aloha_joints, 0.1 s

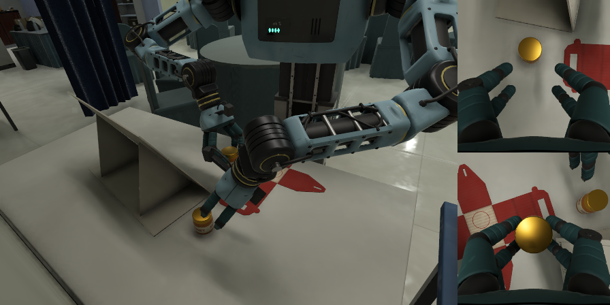R joints 42 63 -76 137 49 -57 100, 338 -92 897, 22 43 -87, 90 -44 1, 30, tips 19 -23 130, 19 23 130, -19 23 130, -19 -23 130. L joints 54 19 -69 77 77 -69 42, 490 -31 877, -6 -48 -87, -99 10 1, 55, tips 18 36 131, 19 -36 131, -19 -36 131, -19 36 131. Torso joints 750. Base. Camera 803 185 1277, -71 -42 -56, -47 88 -7
[0.945, 0.329, -1.197, 1.340, 1.343, -1.210, 0.727, 0.50, 0.018, 0.036, 0.131, 0.019, -0.036, 0.131, -0.019, -0.036, 0.131, -0.019, 0.036, 0.131, 0.730, 1.097, -1.323, 2.386, 0.854, -0.991, 1.746, 0.27, 0.019, -0.023, 0.130, 0.019, 0.023, 0.130, -0.019, 0.023, 0.130, -0.019, -0.023, 0.130, 0.750, 0.000, 0.000, 0.000]

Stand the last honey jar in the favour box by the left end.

[0.958, 0.215, -1.216, 1.252, 1.305, -1.189, 0.758, 0.50, 0.018, 0.035, 0.131, 0.019, -0.036, 0.131, -0.019, -0.036, 0.131, -0.019, 0.036, 0.132, 0.755, 1.235, -1.362, 2.375, 1.143, -0.891, 1.232, 0.14, 0.018, -0.014, 0.127, 0.019, 0.008, 0.126, -0.019, 0.007, 0.125, -0.019, -0.007, 0.125, 0.750, 0.000, 0.000, 0.000]
